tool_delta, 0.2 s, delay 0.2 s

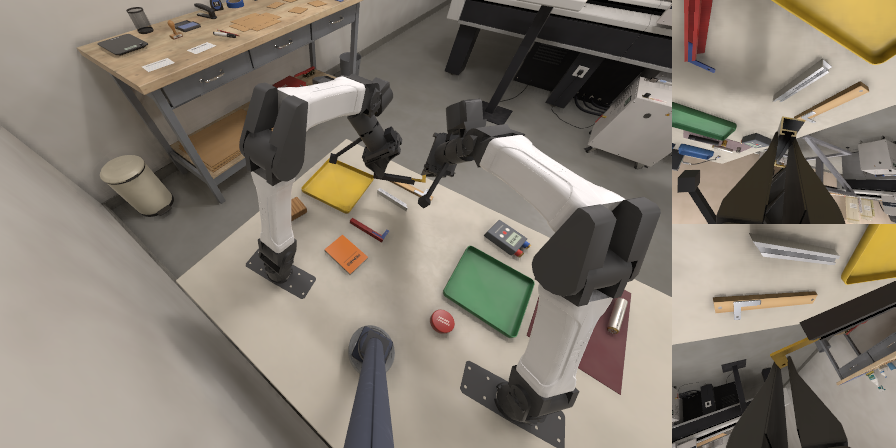R 259 503 516, -3 74 67, -95 -24 22, 9. L 129 506 523, 59 79 -16, 25 1 97, 12. Camera 633, 0 83 56, 100 0 0

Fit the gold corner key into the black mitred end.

R501501500500501502491 L500499500500500500490
